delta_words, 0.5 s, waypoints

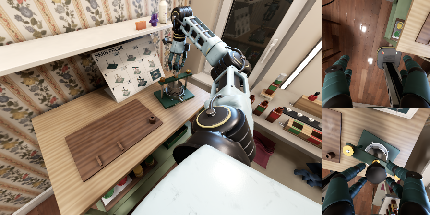R 85 338 626, 0 100 0, 53 0 85, 44, tips 19 -30 131, 19 30 131, -19 30 131, -19 -30 131. L -411 307 -92, 0 100 0, 56 0 83, 112, tips 19 66 131, 19 -66 131, -19 -66 131, -19 66 131. Base. Head -56 47. Camera 553, 0 73 69, 100 0 0

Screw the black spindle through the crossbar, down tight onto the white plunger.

R right 0 ccw 54 close 28t500510501i500491500m500491500r500509500 L right 0 tipaway 0 B500500500
